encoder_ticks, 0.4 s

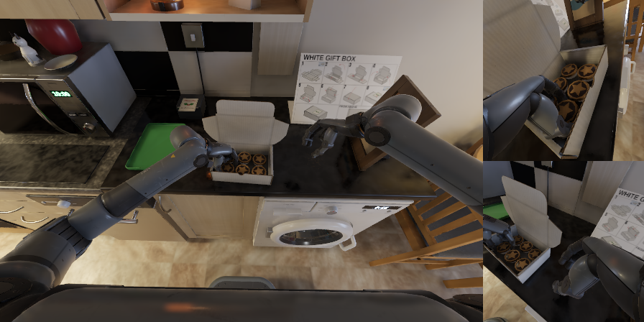R joints 12 75 -15 128 77 -59 42, 510 -217 164, -18 39 -91, 98 19 -11, 36, tips 17 21 124, 26 73 124, 6 73 125, -13 41 66. L joints 24 41 -41 112 50 -61 11, 525 61 28, -12 -11 -99, -72 69 0, 29, tips 17 -14 124, 26 -76 125, 6 -44 69, -13 -41 61. Torso joints 756. Base. Head 1 52. Camera 125 1 589, 61 1 -79, 1 -100 0
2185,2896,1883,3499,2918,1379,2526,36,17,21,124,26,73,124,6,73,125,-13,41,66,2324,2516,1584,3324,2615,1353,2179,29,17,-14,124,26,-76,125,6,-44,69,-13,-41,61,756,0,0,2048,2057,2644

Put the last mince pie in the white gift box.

2185,2896,1882,3499,2919,1379,2526,36,16,21,123,26,73,124,6,73,125,-13,41,66,2321,2513,1580,3317,2610,1361,2175,15,16,-18,124,26,-73,124,6,-44,69,-13,-41,61,756,0,0,2048,2057,2644
